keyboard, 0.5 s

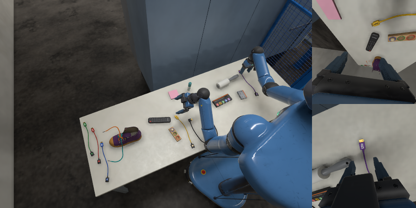R 705 1187 962, 0 100 0, 97 0 26, 56. L 108 1064 579, -62 78 9, 4 14 -99, 94. Base. Camera 1250, -3 87 49, 100 4 0

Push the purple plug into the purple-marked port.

R> f25 w5 e1 x40
